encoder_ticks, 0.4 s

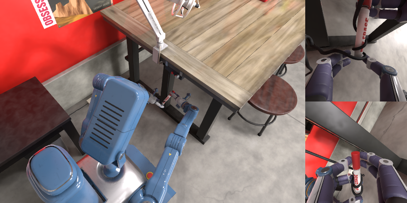R joints 105 -20 37 94 -55 34, 727 197 355, 25 93 -25, 52 -35 -78, 14, tips 0 -16 145, 12 14 146, -12 14 146. L joints 141 20 103 62 -23 8, 632 214 285, 50 -46 -73, -29 -89 36, 26, tips 0 23 146, 12 -21 147, -12 -21 146. Torso joints 14. Camera -26 -311 1491, 43 40 -81, 71 -70 3
3241,1820,2473,3121,1426,2434,14,0,-16,145,12,14,146,-12,14,146,3657,2275,3217,2750,1783,2137,26,0,23,146,12,-21,147,-12,-21,146,14

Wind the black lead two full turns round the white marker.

3236,1820,2493,3149,1399,2393,0,0,-7,141,12,8,144,-12,7,144,3657,2275,3217,2750,1783,2137,25,0,22,146,12,-21,146,-12,-21,147,14
